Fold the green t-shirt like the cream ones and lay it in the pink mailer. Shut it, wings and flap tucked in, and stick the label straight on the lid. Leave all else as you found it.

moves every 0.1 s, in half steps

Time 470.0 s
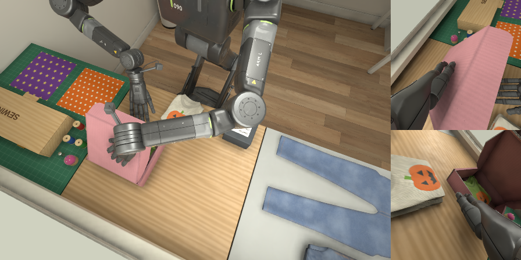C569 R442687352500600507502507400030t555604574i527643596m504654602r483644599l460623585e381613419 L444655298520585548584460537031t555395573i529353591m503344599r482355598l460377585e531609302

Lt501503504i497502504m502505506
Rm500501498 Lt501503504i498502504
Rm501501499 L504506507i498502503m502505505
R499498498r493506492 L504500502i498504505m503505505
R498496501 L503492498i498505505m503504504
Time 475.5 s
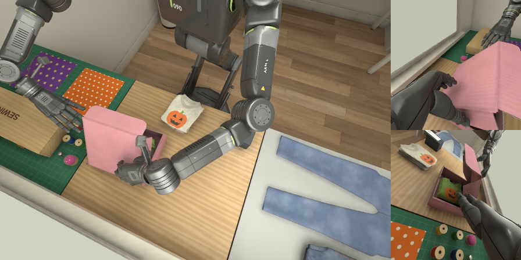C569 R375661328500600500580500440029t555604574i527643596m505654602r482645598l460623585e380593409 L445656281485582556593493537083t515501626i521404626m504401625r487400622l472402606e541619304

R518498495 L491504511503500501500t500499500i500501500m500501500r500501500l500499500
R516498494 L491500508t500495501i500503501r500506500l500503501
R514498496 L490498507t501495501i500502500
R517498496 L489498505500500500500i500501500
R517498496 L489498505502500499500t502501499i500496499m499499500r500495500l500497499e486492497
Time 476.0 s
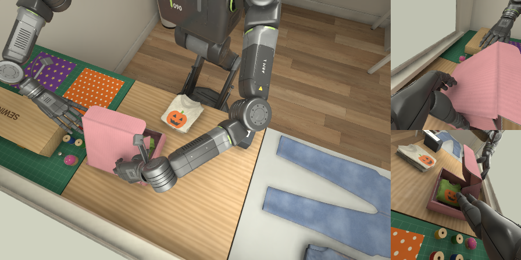C569 R378661327500600499580499439028t555604574i527643596m504652604r482645598l460623585e380593409 L443657282485581557593492536086t513505625i521405626m505402625r488406622l472405607e539619304

R517498496m500502497 L489498505t503501499l500497499
R515498497m500503497 L489496505m500499500l500497499
R515498497m501503496 L492494506t504498500l500498499
Lt505496501i500499500
Rm502503496 L498496504t506494502
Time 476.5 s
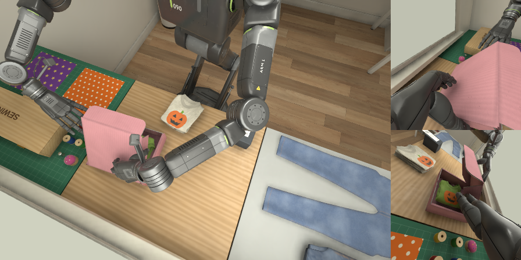C569 R380661326501600499579499439028t555604574i527643596m503652603r482645598l460623585e380593409 L441657283485581557593491536093t512509623i521401625m504401625r487400622l472401605e537618304

Rm502503497
Lt506494502
Rm502503497 Lt506493502
Rm502504496 Lt506492502
Rm502504495 Lt506492502
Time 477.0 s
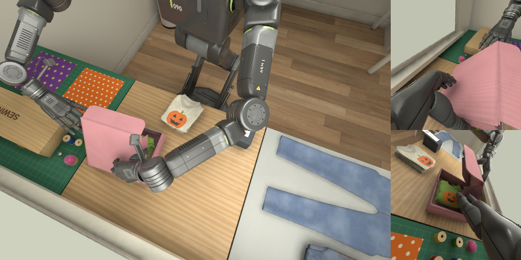C569 R380661326501600499579499439029t555604574i527643596m503653603r482645598l460623585e380593409 L441657283485581557593491536093t514508623i521401625m504401625r487400622l472401605e537618304

Rm503504495 Lt506492502
Rm503501499 Lt505492502
Rm503504494 Lt504492502
hold
Rm502505493
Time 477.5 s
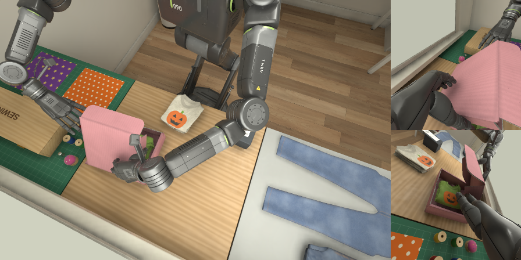C569 R380661326500600500579499439028t555604574i527643596m505652604r482645598l460623585e380593409 L441657283485581557593491536089t516505625i521401625m504401625r487400622l472401605e537618304

Rm502505492 L498496504t503494501
Rm501506492 Lt502494501
R507502503m501506491 L499500506498500501500
R508508509m501506491 L501504512495500503500
R509514511m501505491 L503510515491500504500
R509516513m502505491 L504512517489498505500t502494501
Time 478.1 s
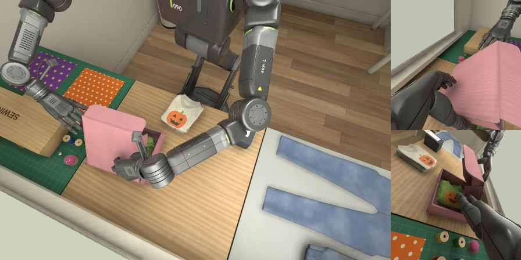C569 R380663327500600500579499439029t555604574i527643596m504653603r482645598l460623585e380594410 L441658284485582555593493536089t516505624i521401625m504401625r487400622l472401605e539619304

R508516512m502505491e499502503 L504514514489498505500
R508518512m502505490 L506514516489498505500
R509518511m502505489 L504514514489500505500t501495502
R509518511m501504491 L506516516489500505500
R509518511m501505491 L503516515486500504500t501495501
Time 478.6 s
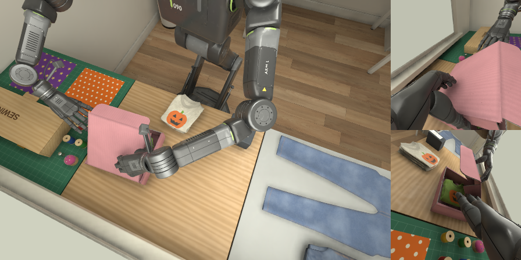C569 R381668330500600500579500439030t555604574i527643596m505654598r482645598l460623585e379595412 L442662287481586547593500537090t515506625i521401625m504401625r487400622l472401605e545622305

R508518509 L503516515484500506500
R508518509m501505494 L503516515484500506500
R507520507m502504496 L504516514486500507500
R507520507 L504518514486498507500
R507520507m502503498 L505518511483500507500
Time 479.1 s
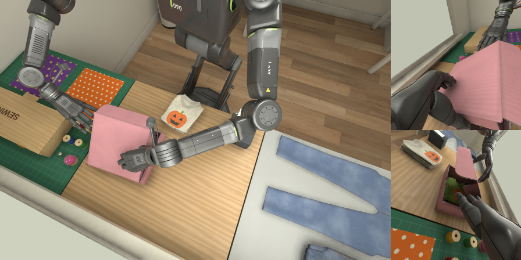C569 R382673332500600500579500439030t555604574i527643596m505656596r482645598l460623585e379598413 L443667289477591535593510536089t515505625i521400625m504401625r487400622l472401605e550625307

R507520507 L503518512483500507500
R506522506m501502498 L503518512483500507500t501496500
R505516504m501502498 L504514509489500505500
Rm500502499 L502508506494500502500m499500500
Rm500502499 Li500501500
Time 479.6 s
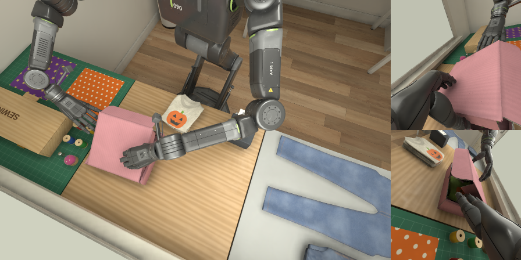C569 R383677333500600500579499439030t555604574i527643596m505656598r482645598l460623585e380600414 L443670290473593526592517535090t515505624i521400625m504400625r487400622l472401605e553627308

hold
Rm500501499 L501500502500500500500t501496501
Rm499500500 Li500502500m500501500r500501500
R493496504m499500501 L501500502501500497500t501499501i500499500m500498500r500498500l500498499
R479496509 L502498503503502493500t501498501i500499501m500501500r500501500l500499500
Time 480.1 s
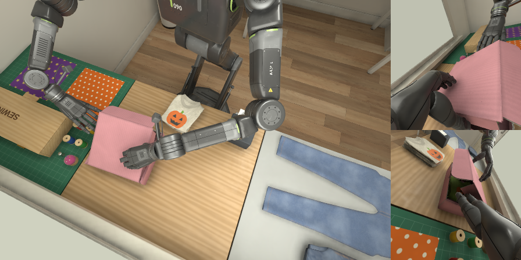C569 R382677333500600500580500440029t555604574i527643596m504654602r482645598l460623585e380600414 L443670290474593526592516535092t515506624i521400625m504399625r487399622l472400605e553627308

R467494515m499501499 L502496503505502489500t501501501m500496500r500496500l500497498
R463494517e498496501 L502498503507502488500i500499500m500499500r500499500l500499500
R472486533500506500500m500503497 L502498503506504487500t502501500i500498499m500497500r500496500l500497499
R493474555503516501500 L503498501504506485500r500499500l500499500
R508462574504524502500m501499500 L502494499505506482500t500503499i500496498m500497500r500498500l500499499
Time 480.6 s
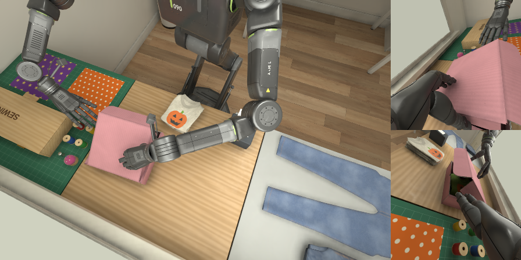C569 R376675339500600500577500436030t555604574i527643596m504655600r482645598l460623585e377598420 L444669290483594530594507533095t516507624i521399626m504396625r487396622l472398604e550625306

R515460581502528503500m500498502 L500494500505506482500t499502499i499497499m500501500r500500499
R517460583501528502500e485456608 L500494500505506482500t499503499i499496498m500500501r500499500
R519462579503528501500m500499500 L501496497503506483500r500499500l500499500
R533462567503528501500m500499500 L501496497504506485500i500496498m501501500l500499500
R553466547503526501500m500499500 L500498500503506486500m501502500
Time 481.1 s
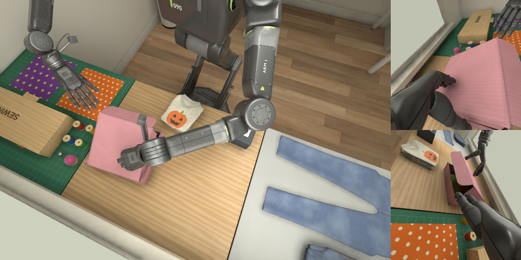C569 R381665360499600503558503419027t555604574i527643596m504648609r482645598l460623585e374588445 L444667290497594535596493528096t515511623i520398625m504394625r487395622l472397603e543621305

R570466533503524501500m500505494 L500498500504504488500i501495498
R577468528503524501500 L500498500504504488500
R575468530503524501500 L502498499505504489500i501494498m500502501
R575468530503526501500 L502498499503504491500
R574468528503526501500m500499500e506484530 L502498499502504489500i500497499m499503501
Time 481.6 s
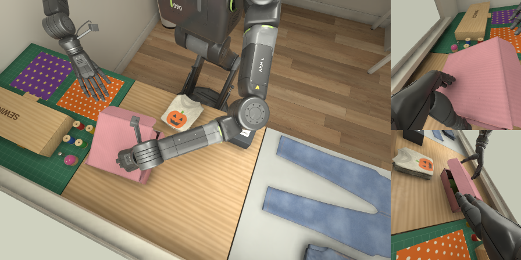C569 R399658367499600505540505408028t555604574i527643596m504651606r482645598l460623585e376584457 L443666289505593537596485525096t515511623i521393624m505395625r487395622l472397603e538618304

R574468528503526501500 L502498499504504488500i500502501
R575476515503524501500m500503496 L501498502503504491500
R579486493503522501500m500506493 L503500501
R580496473503520501500m500506493 Lm500503501
R582498467503520501500
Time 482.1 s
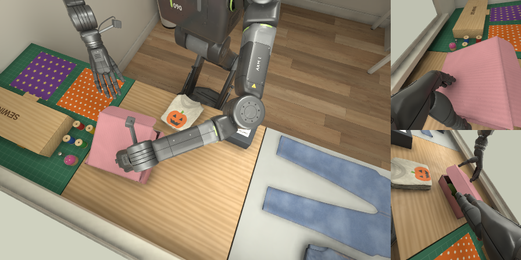C569 R417654367499600508522508403028t555604574i527643596m504651606r482645598l460623585e375582454 L443665289510592538595480523096t515511623i521395625m504395625r487395622l472397603e534616304

R579498467502520499500
R580498468502520499500m500499500e497504401
R580500468500520500500e503506392
R583500469501520502500m500503495
R581500470501520502500
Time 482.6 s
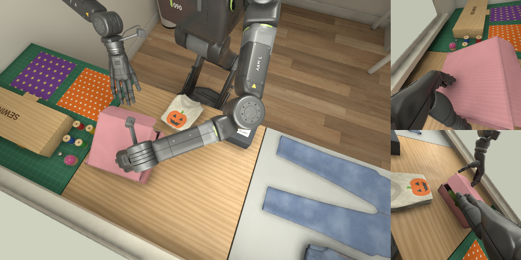C569 R436655359500600509506509401027t555604574i527643596m504649608r482645598l460623585e374584430 L443665289510592538595480523096t515511623i521395625m504395625r487395622l472397603e534616304

R581498470503520501500
R564504474502516499500
R542512477 Lm499503500
R522518483m500499500
R514520486m500503496e511512473
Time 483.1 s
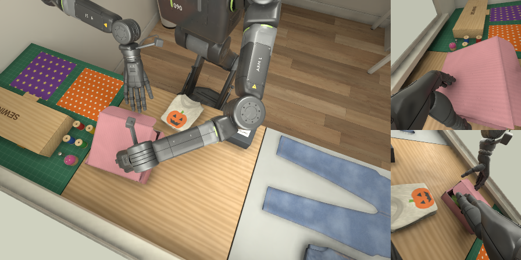C569 R447657353501599511497511401027t555604574i527643596m504649607r482645598l460623585e379589410 L443665289510592538595480523096t515511623i521395625m504396625r487395622l472397603e534616304

R511516491m500504495e508506480
Lm499503501
hold
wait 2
L504502502
R500504500m500499500
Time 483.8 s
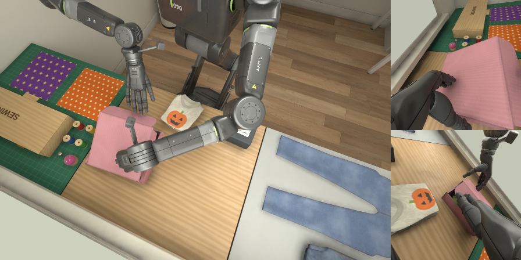C569 R449659352501599510498510401028t555604574i527643596m504650606r482645598l460623585e380589408 L443665289510592538595480523096t515511623i521395625m504396625r487395622l472397603e534616304

R499508498m500503496
R497512499m500504495
R497510499
R498512497 Lm500502501
R498512494
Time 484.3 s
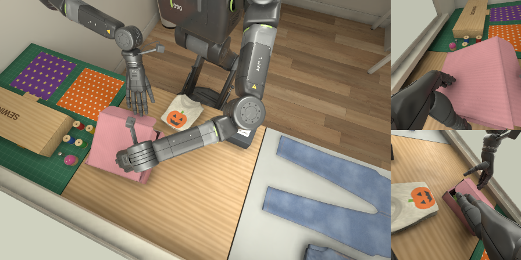C569 R448662351501599510498510401028t555604574i527643596m504650606r482645598l460623585e380591408 L443665289510592538595480523096t515511623i521395625m504396625r487395622l472397603e534616304

R498514494 L504504502499500498500
R498516494m500504495
R498516494m500504494 L505506504497500499500
R498516494m500504493 L505506504497500499500
R500514493m500504493 L505506504497500499500
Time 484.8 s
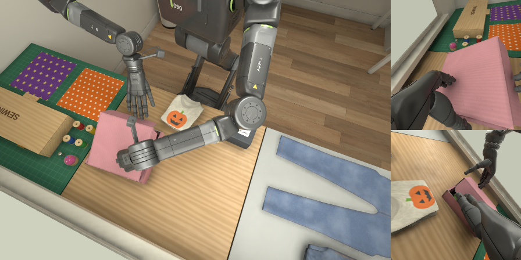C569 R447666350501599510498510401028t555604574i527643596m505650606r482645598l460623585e381594407 L443666289509593536595481523096t515511623i521395625m504395626r487395622l472397603e535617304

R500516493m500504492 L503506505497500499500
R499514491m500505492 L503506505497500499500m499503500
R497512492m500504492 L505506504497500499500
R497510492 L504504502497500499500
R499510491m499506492 L505506504497500499500m500502500
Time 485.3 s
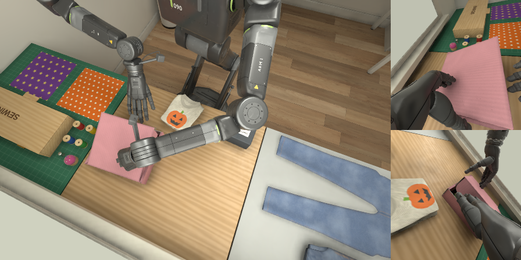C569 R447670348501599510498510401029t555604574i527643596m505653600r482645598l460623585e381596407 L443666290508594534596483524096t515511623i521395625m503396625r487395622l472397603e536618304

R499510491m499506492 L503506505497500499500e505496497
R498510489m499502498 L503508505494500499500
R496508491m500501500 L503508505494502499500
R496508491 L505508504496502501500m501502501
Rm499502499 L505504504
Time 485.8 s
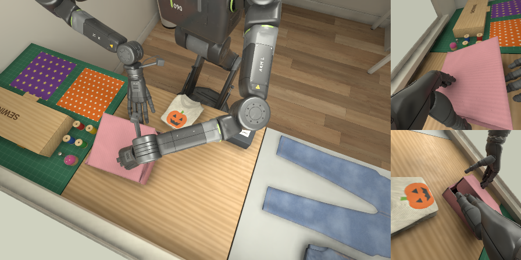C569 R446672346501599510498510401029t555604574i527643596m506653601r483645598l460623585e382598406 L444668290507595530596485524096t515511623i521395625m503395625r487395622l472397603e538617303

Rm498505495
Rm498504496 L502500503501500497500m501503501
Rm498503497 Lm501504501
Rm497502498
R502500499 L503504505500500500500
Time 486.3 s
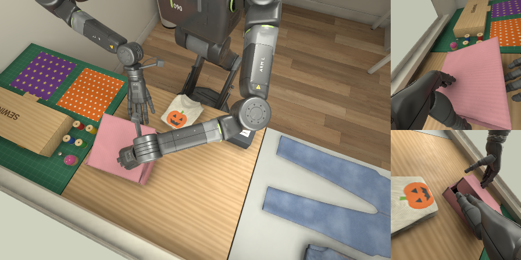C569 R446673346501599510498510401029t555604574i527643596m505653602r483645598l460623585e382598406 L444668290507595529596485525096t515511623i521395625m504395625r487395622l472397603e538617303

R500506500m497501499e502498496 L504506507496500501500m501504501
R501512502m497502498 L504510507494502502500
R501512502 L503510508491502501500
R499512503 L503510508491502501500m501504501
R499508503 L504510509493500500500
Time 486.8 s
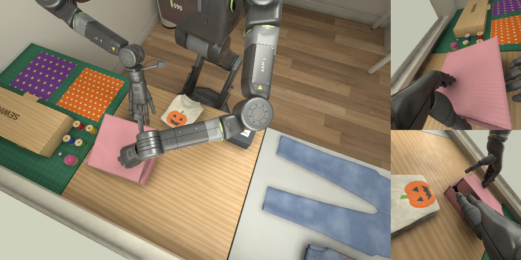C569 R446676346501599510498510401029t555604574i527643596m504653603r482645598l460623585e383599406 L444669291505597524596489526096t515511623i521395625m504396625r487395622l472397603e540618304

R499506503m498503497 L504510507494500502500
R499506503 L504512507494500502500
Rm498503496 L504512507494502502500
R501500502 L504512507494502499500
L504514507494502499500
